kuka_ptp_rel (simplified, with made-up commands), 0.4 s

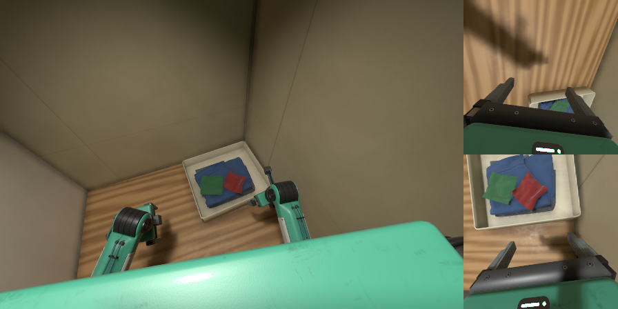R joints -14 -2 -5 123 3 -86 -14, 428 -188 212, 37 13 -92, 31 -95 -1, 110. L joints -15 20 -13 127 8 -93 119, 379 252 214, 27 3 -96, 96 12 27, 110. Torso joints 938. Base. Head -9 52. Camera 127 -11 922, 61 -9 -79, -15 -99 0

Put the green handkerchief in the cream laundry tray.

END
